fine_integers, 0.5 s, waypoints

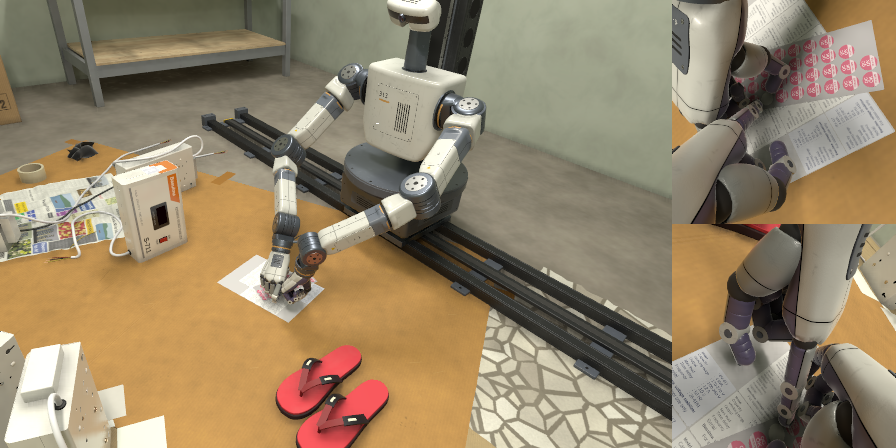R 623 0 1, 4 3 -100, 86 50 5, 28, tips 16 17 106, 16 76 108, 7 43 74, -10 40 66, -21 39 60. L 607 100 25, -11 39 -91, -24 88 40, 1, tips 33 -78 95, 27 -147 93, 5 -40 64, -10 -38 59, -22 -38 55. Base. Camera 1329 776 962, -65 -53 -55, -67 74 7
62343,19,102,15502,27037,739,2762,1577,1721,10644,1603,7627,10801,652,4339,7419,-976,3980,6624,-2135,3873,5974,60735,10013,2470,4004,-29941,-6321,91,3282,-7768,9494,2689,-14705,9262,511,-4012,6443,-1003,-3796,5866,-2221,-3754,5472,0,0,0

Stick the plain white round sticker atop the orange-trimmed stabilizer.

62574,153,-104,15506,27037,746,2802,1615,1682,10637,1588,7630,10794,652,4340,7429,-981,3997,6545,-2080,3885,5905,60631,10040,2087,4006,-29859,-6717,329,3274,-7815,9409,2789,-15184,8536,517,-3932,6458,-1007,-3805,5854,-2202,-3755,5466,0,-6,-5
